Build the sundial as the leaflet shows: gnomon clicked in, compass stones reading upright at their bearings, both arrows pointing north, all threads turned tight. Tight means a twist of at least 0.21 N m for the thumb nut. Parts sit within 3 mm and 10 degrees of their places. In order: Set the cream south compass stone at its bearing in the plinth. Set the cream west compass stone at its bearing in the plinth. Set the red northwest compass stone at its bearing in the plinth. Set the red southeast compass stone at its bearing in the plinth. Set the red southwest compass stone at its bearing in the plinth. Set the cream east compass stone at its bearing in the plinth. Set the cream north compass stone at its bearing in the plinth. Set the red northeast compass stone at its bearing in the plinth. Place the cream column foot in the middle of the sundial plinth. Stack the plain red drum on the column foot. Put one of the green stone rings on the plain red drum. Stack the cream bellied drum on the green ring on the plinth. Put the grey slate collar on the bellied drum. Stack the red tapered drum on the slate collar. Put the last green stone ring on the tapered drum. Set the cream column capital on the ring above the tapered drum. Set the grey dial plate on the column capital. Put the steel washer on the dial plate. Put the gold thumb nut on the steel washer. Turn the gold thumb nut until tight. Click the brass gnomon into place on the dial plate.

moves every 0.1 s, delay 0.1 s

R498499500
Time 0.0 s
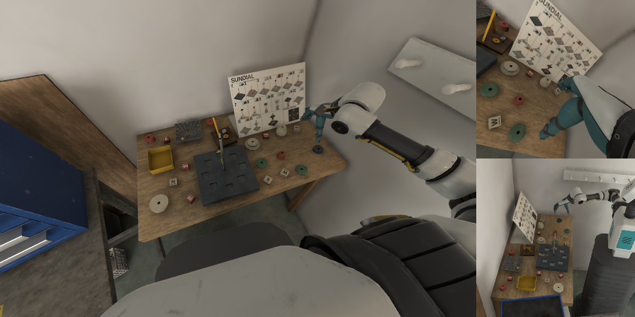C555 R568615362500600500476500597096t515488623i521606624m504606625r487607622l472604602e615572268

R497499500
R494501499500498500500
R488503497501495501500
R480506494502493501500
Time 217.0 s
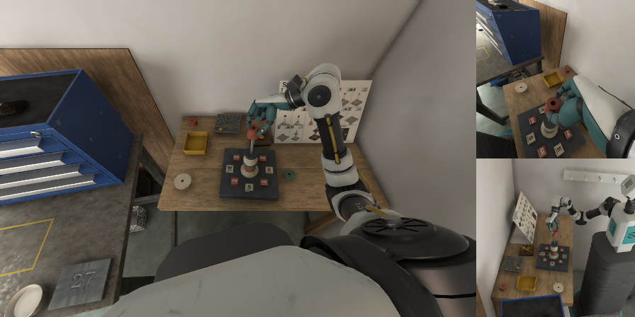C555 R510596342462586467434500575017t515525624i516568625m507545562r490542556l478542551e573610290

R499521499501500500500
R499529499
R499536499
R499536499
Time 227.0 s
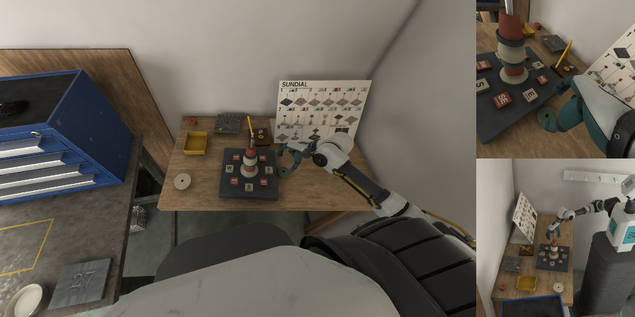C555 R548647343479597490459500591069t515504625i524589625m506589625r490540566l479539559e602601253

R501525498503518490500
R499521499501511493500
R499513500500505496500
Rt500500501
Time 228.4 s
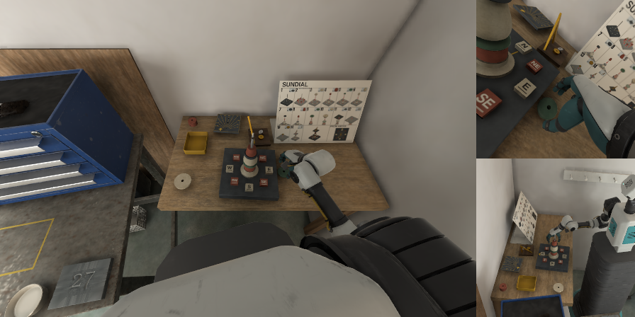C555 R550658343492600499484500599069t515505625i524589625m506589625r490540566l479539559e581621243

R500517500
R499515500500501500500
R499509500
hold
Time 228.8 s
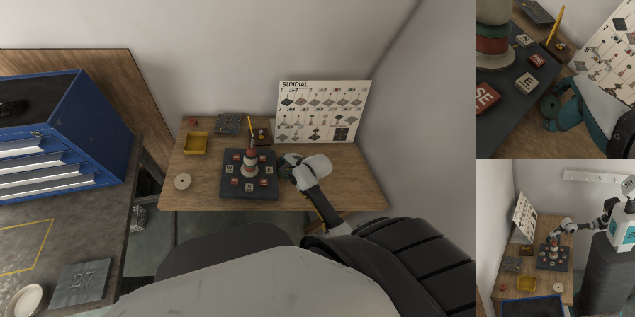C555 R551664343491600499485500599069t515505625i524589625m506589625r490540566l479539559e578622242

Rm500501500
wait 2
Rt500503500i500495500m500495500
hold
Ri500495500m500495500
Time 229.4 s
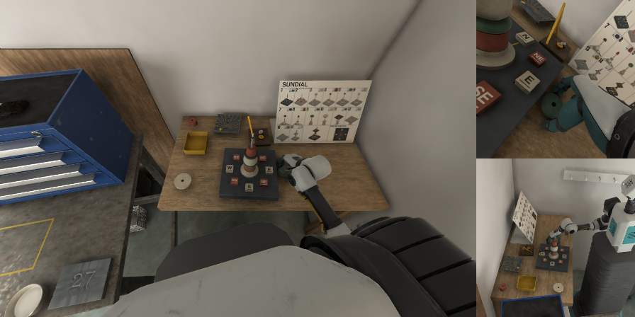C555 R551665343491600499485500599068t515505625i524588625m506588625r490540566l479539559e577623242

Rt500503500i500495500m500495500
Ri500495500m500495500
Rt500503500i500495500m500495500
Rt500503500i500495500m500495500
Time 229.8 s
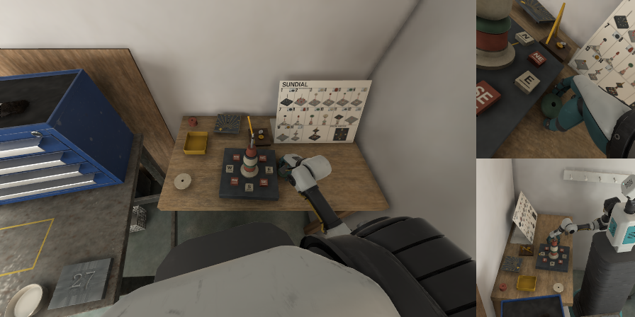C555 R551665343491600499485500599058t515509625i524581625m506582625r490540566l479539559e577623242

Rt500503500i500495500m500495500
Rt500499500i499500500m500495500
Ri500501500m500499500
Rt500505500i500497500m500499500
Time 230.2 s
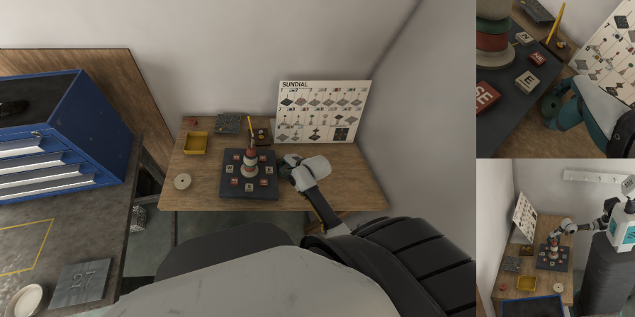C555 R551665343491600499485500599054t515509625i523578626m506577625r490540566l479539559e577623242

Rt501512499i500494499m500497499r500500497l500500498
Rt501516499i499492499m500494499l501500497
Rr500500497
R498493501500499500500t501515498i499491499m500492498r500500497l501501497
R498483501500498500500
